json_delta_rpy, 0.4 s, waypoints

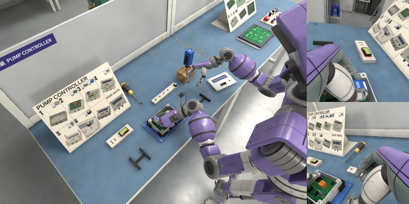R 483 -149 162, -6 70 -71, 100 9 0, 40, tips 15 19 124, 21 74 125, 4 74 125, -12 75 122. L 548 104 63, 69 -8 -72, -13 -99 -2, 11, tips 17 -29 124, 15 -65 125, 7 -44 67, -10 -41 60. Base. Camera 214 596 1006, 35 -48 -80, -82 -57 -2

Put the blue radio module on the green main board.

{"right": {"position": {"x": 0.0, "y": 0.1, "z": 0.0}, "thumb": {"thumb_x": 0.1, "thumb_y": -0.3, "thumb_z": 0.0}, "index": {"index_x": 0.0, "index_y": 0.2, "index_z": 0.0}, "middle": {"middle_x": 0.0, "middle_y": 0.2, "middle_z": 0.1}, "ring": {"ring_x": 0.0, "ring_y": -0.2, "ring_z": 0.0}}, "left": {"position": {"x": -1.1, "y": -0.5, "z": -9.7}, "rotation": {"roll": -0.2, "pitch": 0.7, "yaw": -1.2}, "grip": 0.00, "thumb": {"thumb_x": 0.1, "thumb_y": -4.2, "thumb_z": -1.0}, "index": {"index_x": 0.1, "index_y": 4.5, "index_z": -1.1}, "middle": {"middle_x": -0.1, "middle_y": -0.1, "middle_z": 0.3}, "ring": {"ring_x": 0.0, "ring_y": 0.0, "ring_z": 0.2}}, "base": {"forward": 0.1, "left": -0.2, "turn_left": 0.0}}
